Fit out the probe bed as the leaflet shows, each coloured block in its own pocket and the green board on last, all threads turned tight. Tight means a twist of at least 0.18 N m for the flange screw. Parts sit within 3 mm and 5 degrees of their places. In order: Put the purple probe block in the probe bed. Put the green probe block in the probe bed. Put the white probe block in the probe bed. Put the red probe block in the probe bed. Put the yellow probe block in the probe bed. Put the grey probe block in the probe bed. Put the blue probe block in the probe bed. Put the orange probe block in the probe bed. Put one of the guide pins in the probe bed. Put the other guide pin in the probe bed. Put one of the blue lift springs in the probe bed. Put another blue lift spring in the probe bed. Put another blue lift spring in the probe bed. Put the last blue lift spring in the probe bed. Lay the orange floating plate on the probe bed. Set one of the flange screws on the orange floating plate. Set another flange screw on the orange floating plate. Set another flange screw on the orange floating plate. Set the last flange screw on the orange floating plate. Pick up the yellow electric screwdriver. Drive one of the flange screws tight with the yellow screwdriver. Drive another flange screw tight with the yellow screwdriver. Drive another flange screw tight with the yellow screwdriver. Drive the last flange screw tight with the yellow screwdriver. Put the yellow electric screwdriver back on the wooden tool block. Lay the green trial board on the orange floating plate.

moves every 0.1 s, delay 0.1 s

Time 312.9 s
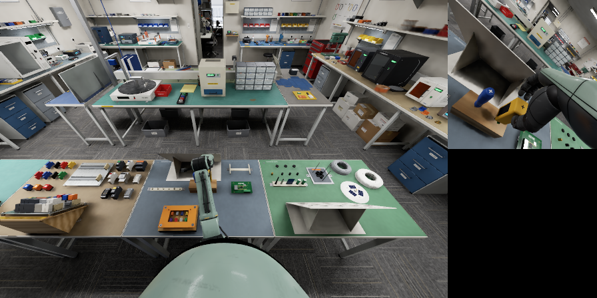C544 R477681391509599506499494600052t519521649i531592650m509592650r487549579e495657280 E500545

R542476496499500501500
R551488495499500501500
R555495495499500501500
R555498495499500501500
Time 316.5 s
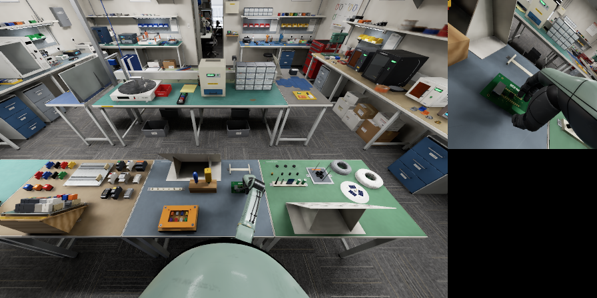C544 R540731385500600500498500600040t519526649i531585650m508585650r487549579e516658276 E500545

R499509500i500497500
Rt500499500i500499500
Rt500504499i500497499m500497499
R500500500t500501500i500499500m500499500
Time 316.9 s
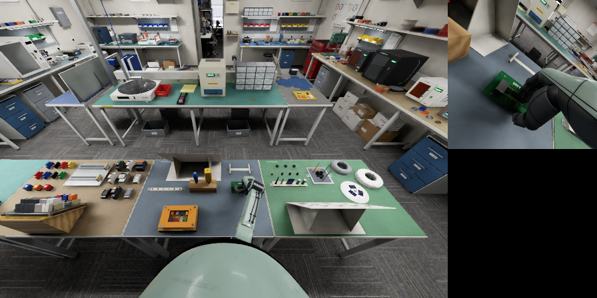C544 R540733385500600500499500600034t519528648i531582650m508582650r487549579e516658276 E500545

Rt500502500i500499500m500499500
Rt500499500m500499500
R501500500t500503500i500496500m500495500
R501501500500501500500t500504500i500495500m500495500
Ri500495500m500495500
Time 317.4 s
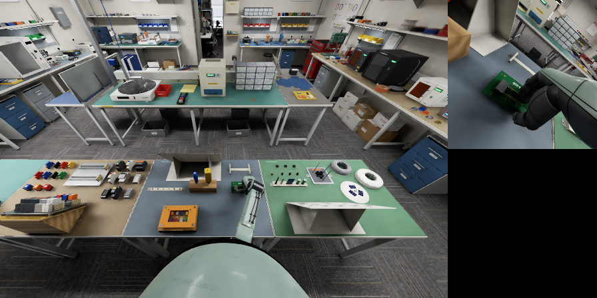C544 R540733385500600500499500600027t520532648i531578650m508577650r487549579e516658276 E500545

Rt500504500i500495500m500495500
Rt500503500i500495500m500495500
Rt500503500i500495500m500495500
Rt500504500i500495500m500495500
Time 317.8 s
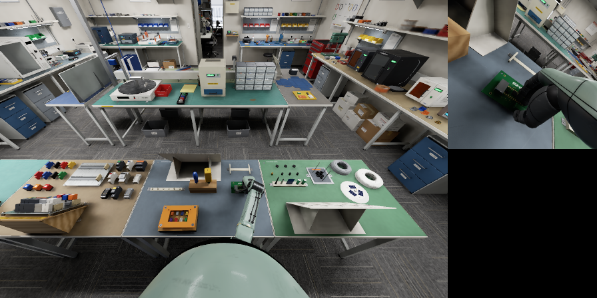C544 R540733385500600500499500600019t520535648i531573650m508572650r487549579e516658276 E500545

Rt500504500i500495500m500495500
Rt500504500i500494500m500494500
Rt500501500i500494500m500494500
Ri500498500m500498499
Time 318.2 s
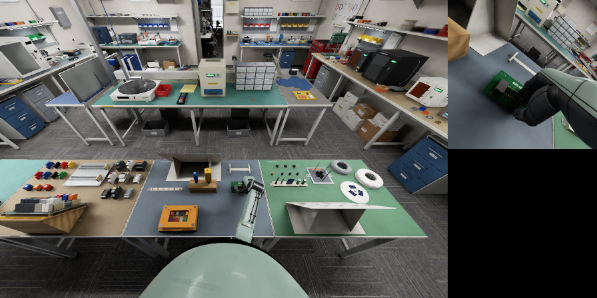C544 R540733386500600500499500600011t520536649i531566651m509566651r487549579e516658276 E500545

Rt501511497i499496498m499496497r500500499
R500499499t502522493i498493496m499493495r500500496
R500496500t502527491i497489495m499489494
R500492500r500500496
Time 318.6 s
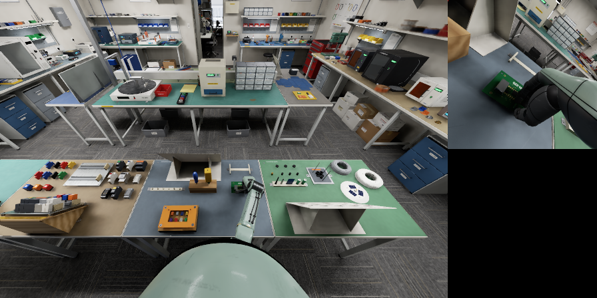C544 R540732385500600500499500600008t520539648i531567650m508567650r487549576e516658276 E500545

R500490500i497487495m499488494r500500497
R500489500r500500497
R501488500r500501497
R500489500
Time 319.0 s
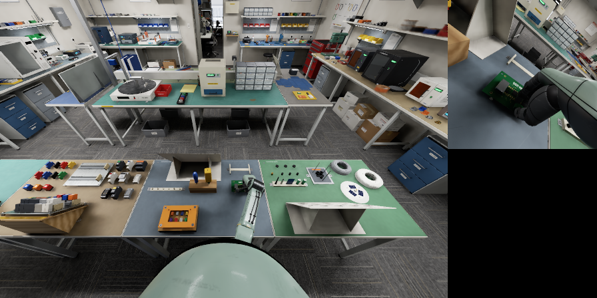C544 R540728385500600501499499600008t520539648i530567650m509567650r487549572e516659275 E500545

R500493500r500501497
R500496501
R500497500r500501497
hold
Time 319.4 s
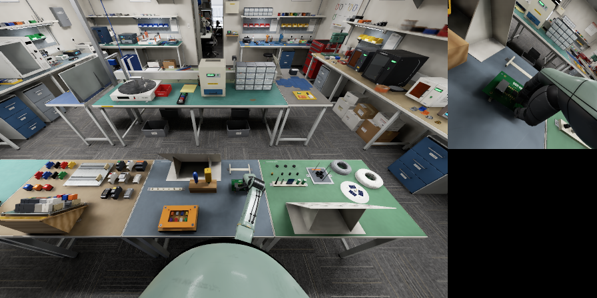C544 R540725385500600500499500600008t520539648i530567650m509567650r487550569e516659275 E500545

hold
hold
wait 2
R500495500
R500489500
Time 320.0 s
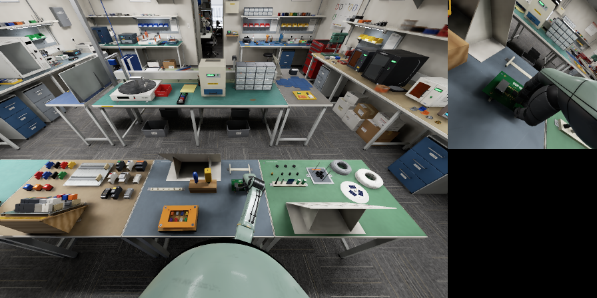C544 R540724385500600500499500600008t520539648i530567650m509567650r487551568e516659274 E500545

R500481500
R499474499
R498465497
R497459494499499501500
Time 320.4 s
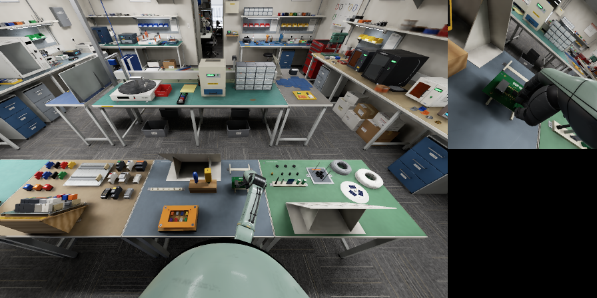C544 R540710384500600501499499600008t520539648i530567650m509567650r487551568e515659273 E500545

R495454490
R492453484
R486461474
R481471465500500501500
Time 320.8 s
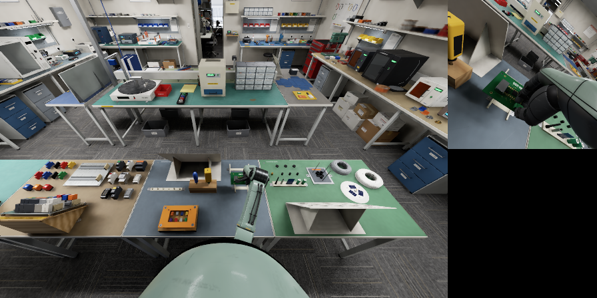C544 R536694377500600501499499600008t520539648i530567650m509567650r487551568e513661269 E500545

R474484460
R468495460
R462500464499499501500
R457501468
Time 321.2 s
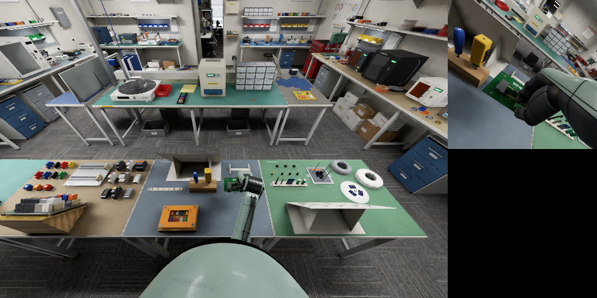C544 R523689360499600502499498600008t520539648i530567650m509567650r487551568e507664253 E500545

R454501472
R453501476
R451501478500499501500
R450501480
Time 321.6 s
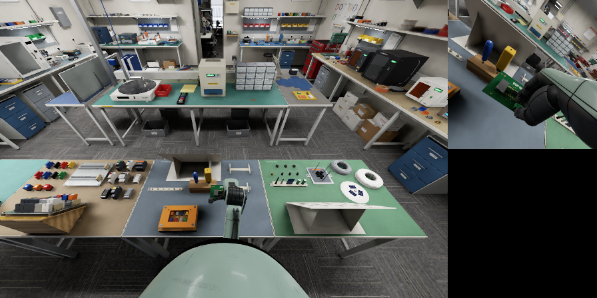C544 R502689349499600501498499600008t520539648i530567650m509567650r487551568e503665238 E500545

R450500482
R450500483
R451501484500499501500i498488496m498488495r500501499
R452502486
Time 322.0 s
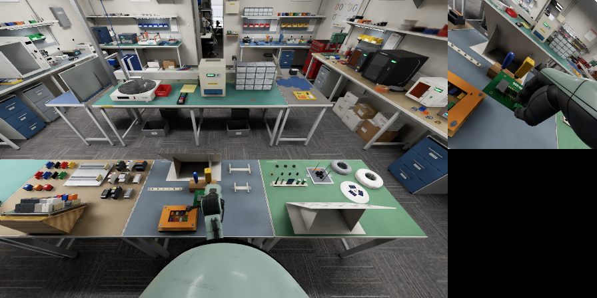C544 R477690340499600502497498600008t520540648i530567650m508567650r487551567e506665232 E500545

R452505486
R453507486
R453512486
R453517486500499502500
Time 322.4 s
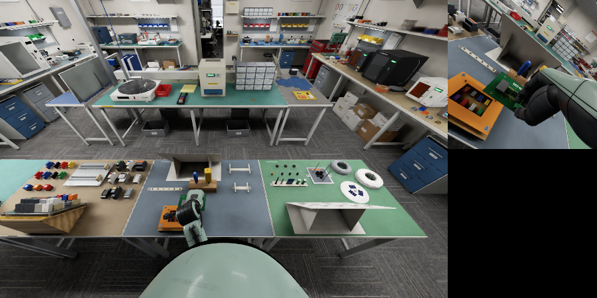C544 R459693334499600502497498600008t520539648i530567650m508566650r487552567e508665234 E500545

R457525487
R463533489
R474536492
R485536495
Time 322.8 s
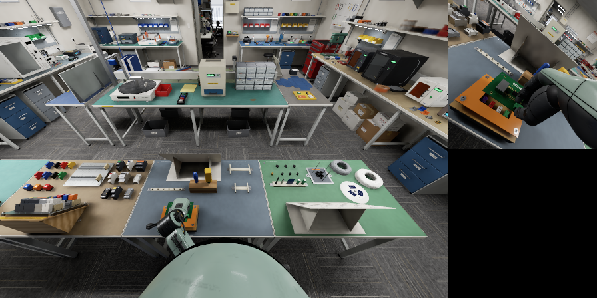C544 R442708329499600502497498600008t520539648i530567650m508566650r487552567e508665237 E500545

R494529498500499501500
R499519499
R500510500
R500505500
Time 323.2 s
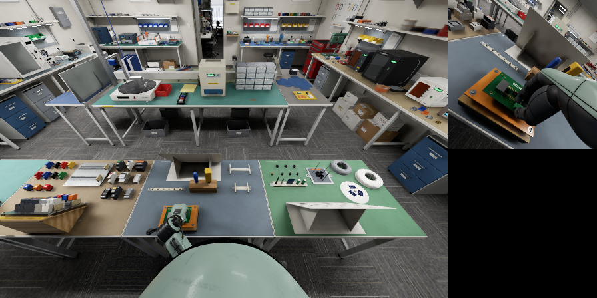C544 R440716328498600502496498600008t520539648i530567650m508566650r487552567e508665236 E500545

Rt501524491
hold
hold
hold
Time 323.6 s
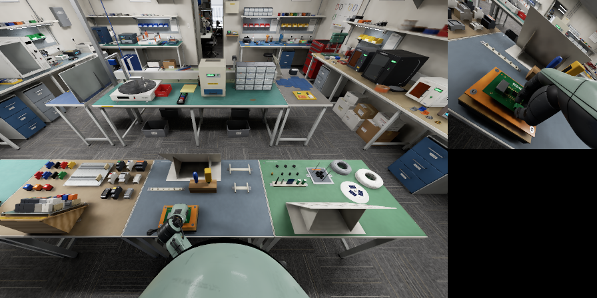C544 R440716328498600502496498600008t519540648i530567650m508567650r487552567e508665236 E500545

hold
R501499500501500500500
R501499500502500501500
R500499500503499501500
R500499500503499500500
